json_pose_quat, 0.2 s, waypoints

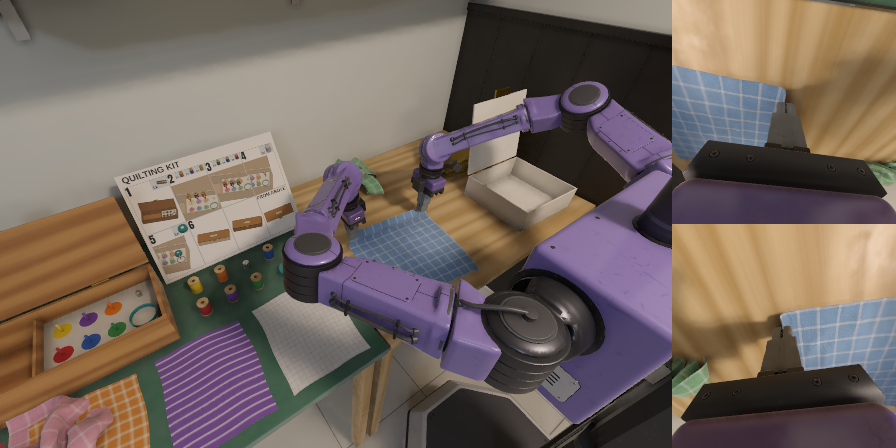R 566 -121 41, 1 3 -100, -100 6 0, 2. L 572 144 54, 2 -17 -99, 100 -5 3, 1. Base. Camera 4 541 717, 64 -38 -67, -53 -85 -2
{"right": {"position": [0.566, -0.121, 0.041], "rotation": [0.012, -0.685, 0.728, 0.008], "gripper": 0.002}, "left": {"position": [0.572, 0.144, 0.054], "rotation": [0.069, 0.723, 0.685, -0.053], "gripper": 0.001}, "base": [0.000, 0.000, 0.000]}

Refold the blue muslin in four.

{"right": {"position": [0.538, -0.117, 0.068], "rotation": [0.022, -0.686, 0.727, 0.002], "gripper": 0.003}, "left": {"position": [0.542, 0.147, 0.078], "rotation": [0.074, 0.727, 0.681, -0.048], "gripper": 0.000}}
